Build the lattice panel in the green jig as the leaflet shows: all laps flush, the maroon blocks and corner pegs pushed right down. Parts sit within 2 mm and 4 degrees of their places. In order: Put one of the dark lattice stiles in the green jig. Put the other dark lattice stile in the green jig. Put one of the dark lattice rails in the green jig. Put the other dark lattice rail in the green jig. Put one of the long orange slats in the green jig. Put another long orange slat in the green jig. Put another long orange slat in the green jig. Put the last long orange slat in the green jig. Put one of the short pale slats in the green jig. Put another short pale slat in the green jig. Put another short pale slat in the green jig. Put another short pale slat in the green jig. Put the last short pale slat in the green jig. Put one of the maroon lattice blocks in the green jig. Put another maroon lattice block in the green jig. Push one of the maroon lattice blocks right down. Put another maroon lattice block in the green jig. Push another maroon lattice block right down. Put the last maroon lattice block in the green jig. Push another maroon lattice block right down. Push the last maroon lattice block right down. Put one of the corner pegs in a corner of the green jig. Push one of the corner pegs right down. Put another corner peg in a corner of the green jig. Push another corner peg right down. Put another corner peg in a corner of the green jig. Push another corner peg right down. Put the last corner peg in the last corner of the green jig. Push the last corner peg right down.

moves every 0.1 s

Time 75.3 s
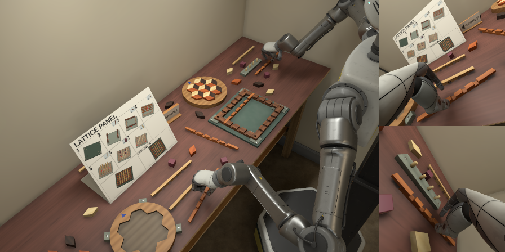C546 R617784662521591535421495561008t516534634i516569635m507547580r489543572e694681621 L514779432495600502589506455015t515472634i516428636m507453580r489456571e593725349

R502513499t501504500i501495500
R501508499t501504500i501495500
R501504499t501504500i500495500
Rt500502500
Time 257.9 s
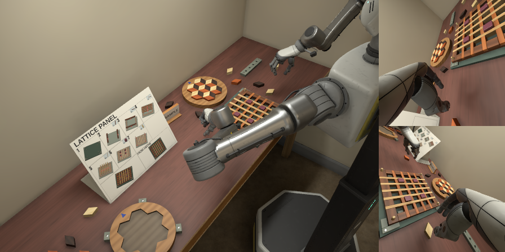C546 R615752588494600500400494507034t515526634i526576635m507576635r489544571e709649606 L518771508466594504503505400021t514475634i517423636m507453580r489457571e513694401

done
